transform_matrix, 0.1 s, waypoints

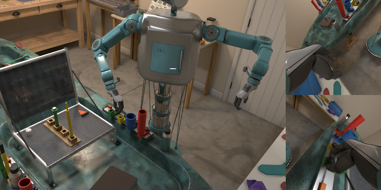R 327 -252 31, 0 0 -100, 67 74 0, 25, tips 15 26 124, 24 65 125, 7 66 126. L 363 459 246, -24 20 -95, -73 61 31, 40, tips 15 -19 124, 24 -74 125, 6 -74 126. Base. Camera 1652 123 1066, -82 -14 -55, -21 98 6
right matrix: -0.743 0.670 0.002 0.327 0.670 0.743 0.001 -0.252 0.000 0.002 -1.000 0.031; gripper: 0.025; thumb: 0.015 0.026 0.124; index: 0.024 0.065 0.125; middle: 0.007 0.066 0.126
left matrix: -0.640 -0.731 -0.236 0.363 -0.768 0.608 0.200 0.459 -0.002 0.309 -0.951 0.246; gripper: 0.040; thumb: 0.015 -0.019 0.124; index: 0.024 -0.074 0.125; middle: 0.006 -0.074 0.126
base: 0.000 0.000 0.000

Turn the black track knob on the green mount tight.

right matrix: -0.990 -0.140 -0.005 0.327 -0.140 0.990 0.003 -0.254 0.004 0.004 -1.000 0.030; gripper: 0.029; thumb: 0.014 0.025 0.124; index: 0.024 0.067 0.125; middle: 0.007 0.068 0.126
left matrix: -0.645 -0.727 -0.237 0.364 -0.764 0.614 0.199 0.459 0.001 0.309 -0.951 0.245; thumb: 0.017 -0.019 0.125; middle: 0.006 -0.073 0.125
